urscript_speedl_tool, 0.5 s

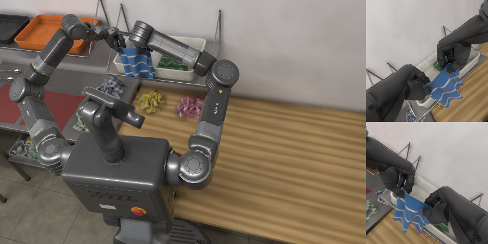R -249 781 1003, -23 96 12, 10 -10 99, 0, tips 18 46 122, 21 61 126, 4 59 125, -12 52 121, -27 56 109. L -334 782 1026, 26 97 -3, -51 11 -86, 0, tips 17 -44 124, 22 -59 127, 4 -56 126, -12 -49 122, -28 -51 109. Base. Camera 1293, -8 78 63, 99 10 0

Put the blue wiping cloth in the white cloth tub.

speedl(in_tool([-0.022, 0.087, 0.025, 0.01, 0.00, 0.00]), a=5) # right
rq_move(255) # right
set_thumb([0.000, 0.000, 0.000]) # right
set_index([0.000, 0.000, 0.000]) # right
set_middle([0.000, 0.000, 0.000]) # right
set_ring([0.000, 0.000, 0.000]) # right
set_little([0.000, 0.000, 0.000]) # right
speedl(in_tool([-0.030, -0.085, 0.023, 0.00, 0.00, 0.00]), a=5) # left
rq_move(255) # left
set_thumb([0.001, -0.017, -0.008]) # left
set_index([0.000, 0.011, -0.004]) # left
set_middle([-0.001, 0.003, -0.002]) # left
set_ring([0.000, 0.000, 0.000]) # left
set_little([0.000, 0.000, 0.000]) # left
set_base([0.000, 0.000, 0.000])
